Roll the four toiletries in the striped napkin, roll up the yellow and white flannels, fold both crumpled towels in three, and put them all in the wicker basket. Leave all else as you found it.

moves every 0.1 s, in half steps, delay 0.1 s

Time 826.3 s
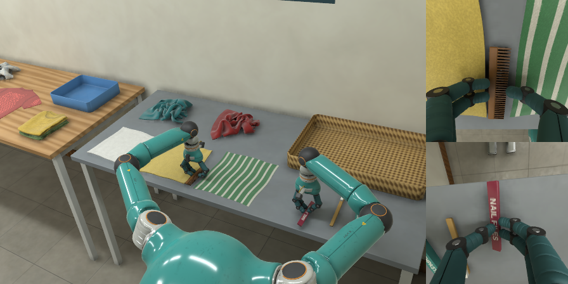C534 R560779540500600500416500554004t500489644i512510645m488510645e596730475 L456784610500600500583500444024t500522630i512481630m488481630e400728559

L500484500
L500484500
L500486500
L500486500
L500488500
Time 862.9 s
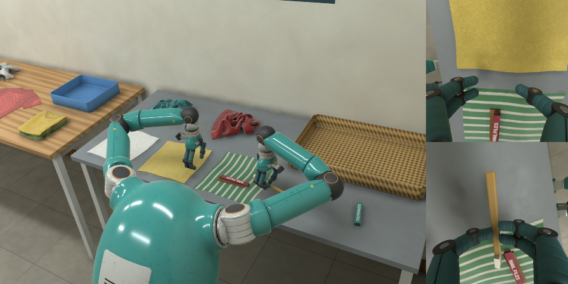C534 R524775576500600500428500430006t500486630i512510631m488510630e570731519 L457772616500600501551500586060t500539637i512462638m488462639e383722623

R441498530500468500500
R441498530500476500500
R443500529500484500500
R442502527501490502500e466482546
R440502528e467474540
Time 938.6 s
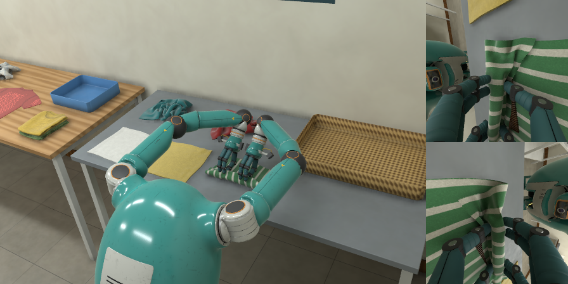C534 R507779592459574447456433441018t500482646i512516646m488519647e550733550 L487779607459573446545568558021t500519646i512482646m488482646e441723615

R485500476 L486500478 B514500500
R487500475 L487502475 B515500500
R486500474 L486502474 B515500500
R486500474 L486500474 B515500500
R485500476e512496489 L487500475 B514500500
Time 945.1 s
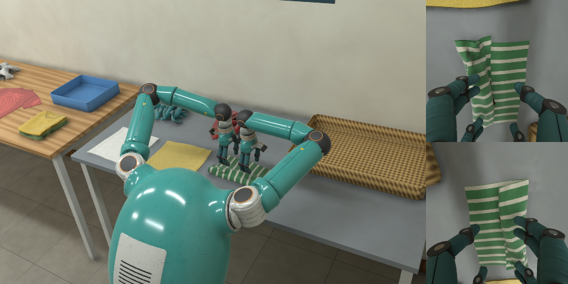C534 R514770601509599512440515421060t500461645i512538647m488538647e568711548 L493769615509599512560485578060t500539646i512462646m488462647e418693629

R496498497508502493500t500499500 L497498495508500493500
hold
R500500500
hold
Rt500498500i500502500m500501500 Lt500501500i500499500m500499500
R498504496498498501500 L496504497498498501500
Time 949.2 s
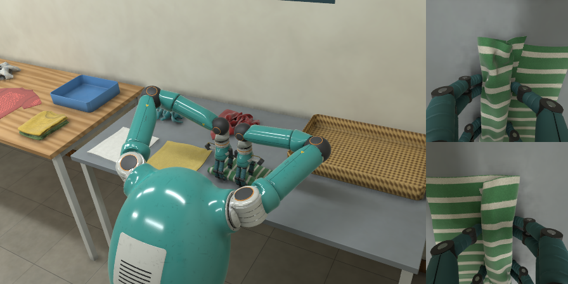C534 R508783595501600501447502415047t500468645i512532646m488532646e569719550 L487782608501600502554498584047t500532646i512468646m488468647e420697631

R498500496502500499500i500497500m500497500 L499500498t500495499i500504499m500504499
R499500498t500503500i500497500 Lt500495499m500504499
Rt500503500m500498500
Ri500498500m500498500 Lt500497499i500503500m500503500
Lt500498500
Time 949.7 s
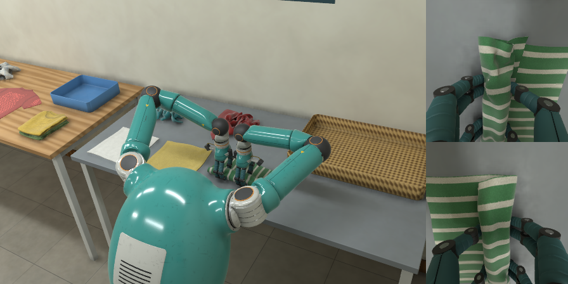C534 R508783594501600502447502415039t500472645i512528646m488528646e569719550 L487782607501600502554497584038t500527645i512472646m488472646e420697631

Lt500499500i500501500m500502500
Lm500501500
Rt500500501m500500501
Ri500500501 Lt500500501
hold
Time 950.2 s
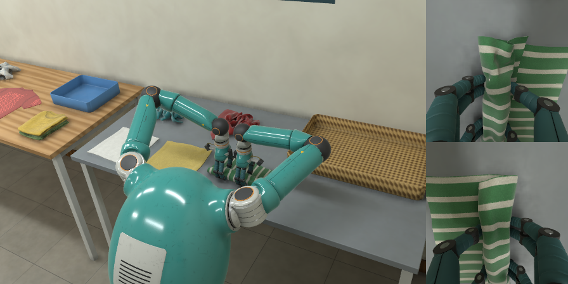C534 R508783594501600502447502415039t500472645i512528646m488528646e569719550 L487782607501600502554497584037t500527645i512473646m488472646e420697631

Ri500499501 Li500500501
Rm500499500
Lt500499499m500501500
Rt500501500 Li500501500
hold
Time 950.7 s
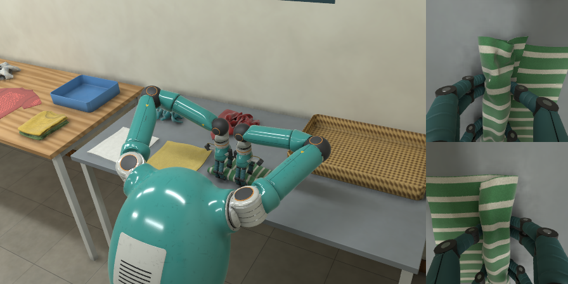C534 R507783594501600502447502415039t500472646i512527647m488527647e569719550 L487782607501600502554497584038t500527646i512473647m488472646e420697631

hold
hold
hold
hold
hold
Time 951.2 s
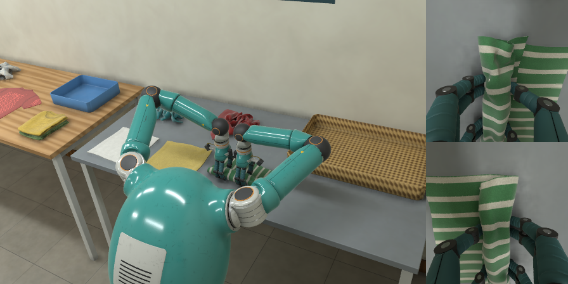C534 R507783594501600502447502415039t500472646i512527647m488527647e569719550 L487782607501600502554497584038t500527645i512473647m488472646e420697631

hold
hold
hold
hold
hold
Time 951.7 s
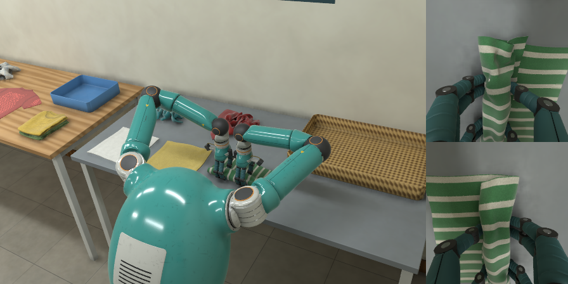C534 R508783594501600502447502415039t500472646i512527647m488527647e569719550 L487782607501600502554497584037t500527645i512473647m488472646e420697631

hold
hold
hold
hold
hold
hold
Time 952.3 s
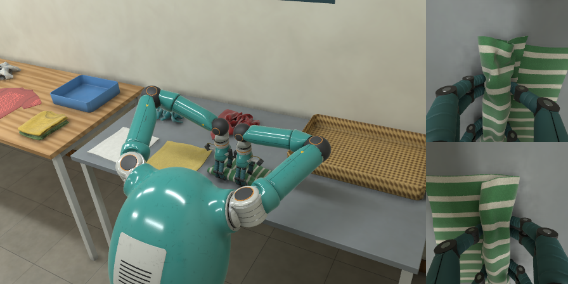C534 R508783594501600502447502415039t500472646i512527647m488527647e569719550 L487782607501600502554497584037t500527645i512473647m488472646e420697631

hold
hold
hold
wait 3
R500500500498500501500 L500500500498500501500
R500500500495500503500 L500498500495500503500
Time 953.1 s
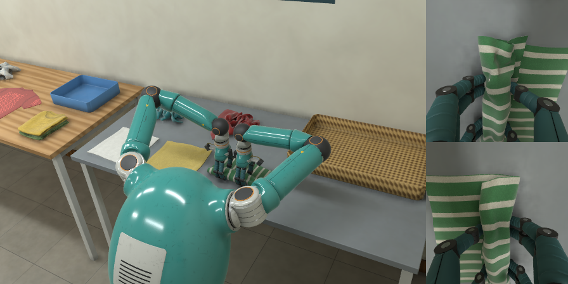C534 R508783594501600502447502415039t500472646i512527647m488527647e569719550 L487782607501600502554498584037t500527645i512473647m488472646e420697631

R501498502489500506500 L503496501489500506500m500501500
R502498504485500510500t500500499 L504496503484500509500t500501500m500502500
R503496505480500513500t500501500i500498500m500499500 L503496505479500511500t500500501i500501500m500503500
R503496505478500514500i500499500 L503494505478500514500t500497500i500502500m500502500
R503496505478500514500i500498500 L503496505478500514500t500495499i500504499m500502499
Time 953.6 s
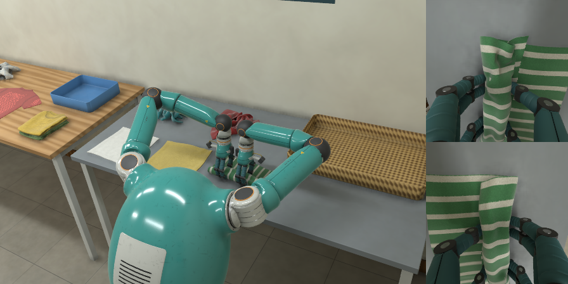C534 R508782595493599489447487416038t500472645i512527647m488527647e568721551 L487781608493599489553513584037t500527646i512473647m488473646e422702633

R502494504476500515500t500504499i500496499m500496499 L504496503478500514500i500504499m500503499
R503494505475500513500 L505496504478500514500
R503496505478500514500 L503496505476500515500t500499500i500501500m500501500
R503496505478500514500t500501500m500499500 L503496505476498515500
R503496505478500514500i500499500e488512516 L503496505478500514500
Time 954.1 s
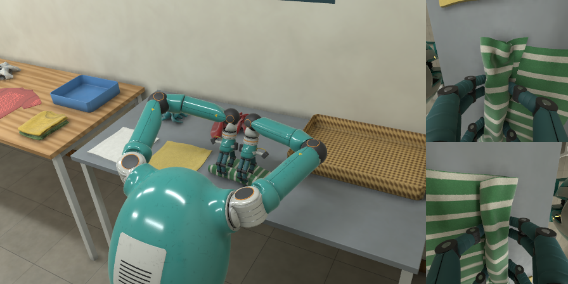C534 R508781595480593468450462422033t500474645i512524646m488524646e566726555 L488780608480593468550538578030t500524645i512477646m488475646e427708634

R504496507478500514500 L503496505477500512500
R504496507478500514500 L503498505477500512500t500501500
R503496505478500514500 L503496505478500514500
R503498505478500514500t500501500 L503498505478500514500m500499500
R506498506478500514500 L503498505478500514500i500499500
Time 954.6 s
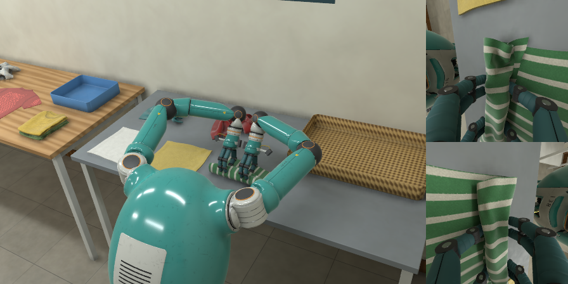C534 R509779596468581450457441432034t500474645i512525647m488524646e562731559 L488779609469581450543559568031t500524645i512477646m488475646e434716633

R504498507478500514500 L503500505478500514500
R504498507477500512500 L503500505478500514500t500502501i500498501m500500501
R502498504482498510500e481512515 L503500505482500512500
R501500502490498507500 L502498504489502508500
R501500502495500503500t500501500 L500500500t500501500
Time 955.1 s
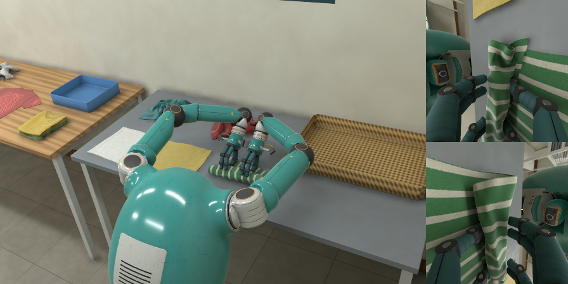C534 R509779597460566436465425444034t500473646i512525647m488524646e558735563 L489778611460566436535575556034t500526646i512475647m488475647e441724632

R500500500 L501500497500500500500
hold
hold
R500500500 L500500500
hold
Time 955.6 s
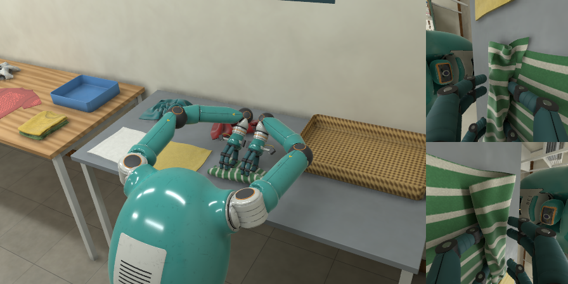C534 R509779597459565435465424446034t500473646i512524647m488524646e557735564 L489778610460565436535576555035t500527646i512474647m488475647e441724632

hold
hold
hold
hold
Lm500499500
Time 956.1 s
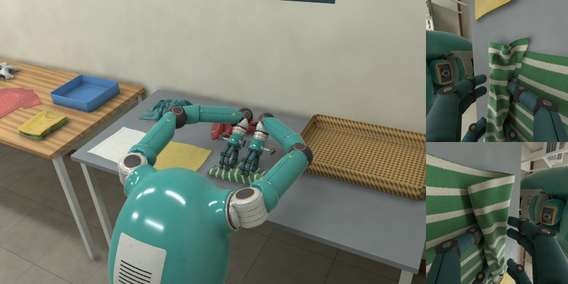C534 R509779597459565435465424446034t500473646i512524647m488524646e557735564 L489778610460565436535576555035t500527646i512474647m488475647e441724632

R499500498502500499500 L499500498502500499500i500499500
R498498496505500497500t500499500i500502500m500503500 L499498498505500497500t500503500i500497500m500497500
R498498496511500494500t500497500i500504500m500505500 L498498496509500495500m500497500
R497498495512500493500i500504500 L497498495511500492500t500503500i500497500m500497500
R496496493513500491500t500495500i500506500m500506500 L494498494511500492500t500504500i500496500m500496500
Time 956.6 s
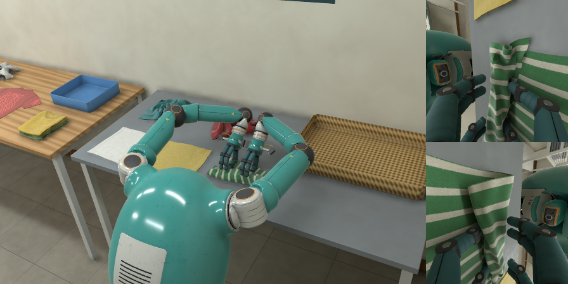C534 R509778597461569439463428442038t500472646i512527647m488527646e559734562 L489778610461569439537572558040t500529646i512472647m488472647e438721632

R494496494513500491500i500504500m500504500 L495496496512500493500
R497498495514500492500t500494500i500506500m500506500 L497496495512500493500t500505500i500495500m500495500
R497498495514500492500t500497500i500504500m500503500 L497498495511500492500t500503500
R497498495514500492500t500494500i500506500m500506500 L497498495513500491500t500505500i500495500m500495500
R496498493513500491500t500496500i500504500m500504500 L497500495514500492500t500503500
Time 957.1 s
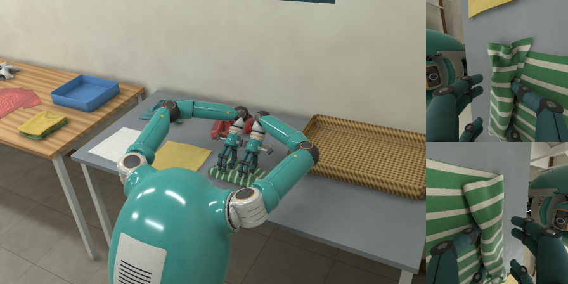C534 R508778596467579449458439433051t500466646i512533647m488533646e563730558 L488777608467578447542562566050t500534646i512467647m488467647e433715634

R495502491518500488500t500495500i500505500m500505500e514474483 L496500493519500490500t500504500i500496500m500496500
R494502489524500485500e516470480 L493502492524500485500t500503500i500497500m500496500
R494504489525500484500t500497500i500504500m500504500 L493502490527500483500t500504500i500497500
R493506490525500484500t500497500i500503500m500504500 L493506490527500483500i500497500m500497500
R493506492525500484500 L494506489527500483500
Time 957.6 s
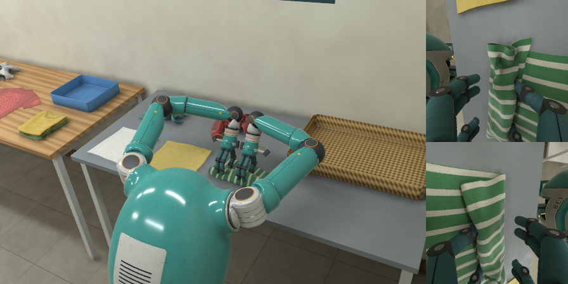C534 R507779594478591465451459423062t500460646i512539647m488539646e567724554 L486778607478591465549542577061t500539646i512462647m488462647e426708634

R495508491525500484500 L495508491527500483500
R495510491527502483500i500501500 L496508493527498483500t500501500
R496510493525502484500 L497508495525498484500
R497508495520500487500 L497508495520500487500e489476492
R498506496516500491500 L498506496515502490500
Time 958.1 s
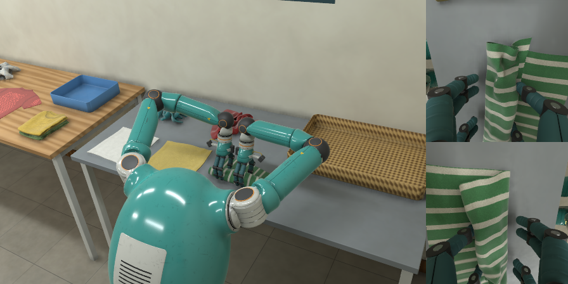C534 R506781592493599489447487416066t500458646i512541647m488541646e569720551 L486781605493599488553514584064t500541646i512461647m488460647e421701632

L499502498509500495500
R500500500502500499500t500499500
L500500500500500500500
hold
hold
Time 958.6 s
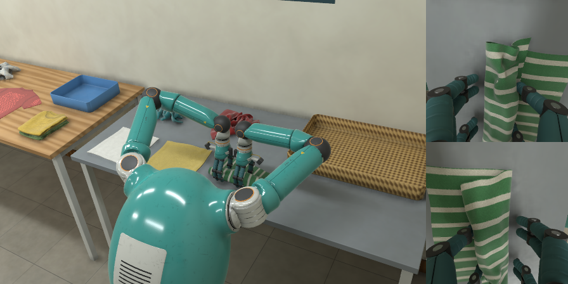C534 R506782592496600494446493416067t500457646i512541647m488541646e569720550 L485781605496600494553507584064t500541646i512461647m488460647e420700632

hold
hold
hold
hold
hold
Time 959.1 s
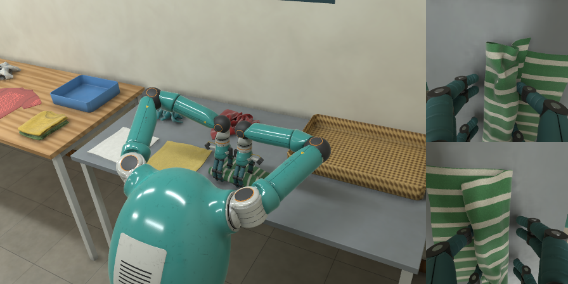C534 R506782592496600494447492416067t500457646i512541647m488541646e569720550 L485781605496600494553508584064t500541646i512461647m488460647e420700632

hold
R499502498 L500502500
R498504496497498499500 L499502498498500501500
R497504495496498500500t500501500 L495502496496500502500
R497502495496500502500t500501500i500499500m500499500 L495502496
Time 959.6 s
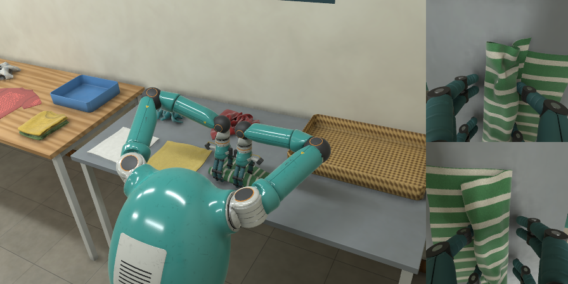C534 R506782592496600493447492416067t500457646i512541647m488541646e569720551 L485781605495600493553508584064t500541646i512461647m488460647e420700632

R496502493t500501500i500499500 L497500495
R495500491e500494500 L496500493
R495500491t500501500e497492499 L496500493
R496500493 L497500495
R496502493 L497500495
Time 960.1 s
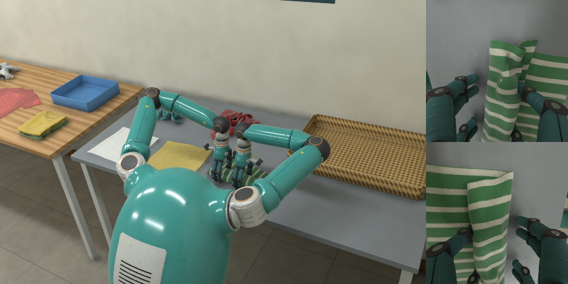C534 R505782590495600492447491416066t500458646i512540647m488541646e569719550 L484782603495600492553509584064t500541646i512461647m488460647e420700632

R495500491 L496500493
R495500491t500504500i500497500m500497500 L494500494
R495500491 L494500494t500499500
R496500493t500505500i500496500m500496500 L497500495
R496500493498500501500t500499500i500501500m500501500 L497500495
